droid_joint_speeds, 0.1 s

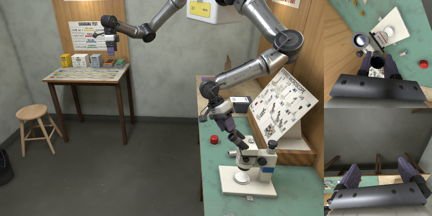R joints 35 25 -26 95 -141 114 51, 543 -254 1204, 1 0 -100, -39 -92 -1, 94. L joints -5 64 -27 99 38 -93 -146, 288 562 1056, -28 46 -84, 9 -86 -50, 33. Torso joints 667. Base. Camera 836 1173 1587, -34 -80 -49, -91 41 -3

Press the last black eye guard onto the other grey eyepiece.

[0.02, 0.00, 0.00, -0.02, 0.00, -0.01, -0.01, 0.00, 0.10, 0.00, 0.00, 0.09, 0.03, -0.16, 0.01, 0.75, 0.001, 0.000, 0.000, 0.00]
